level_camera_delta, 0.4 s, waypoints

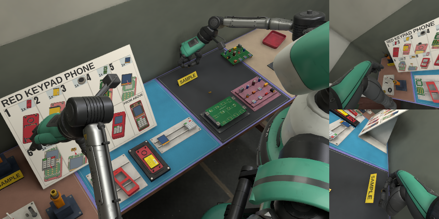R 116 904 1018, 0 100 4, -96 1 -28, 3, tips 18 33 107, 19 58 108, 6 44 67, -10 40 60, -21 39 54. L -209 607 407, 0 100 0, 91 0 -41, 96, tips 15 12 123, 21 -106 124, 4 -106 125, -13 -107 122, -28 -104 102. Base. Camera 956, 1 76 65, 100 -2 0

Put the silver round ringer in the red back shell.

R461488410504492502497t500504498i501496498m500501498r500501498l500501498 L500500500 B500500500
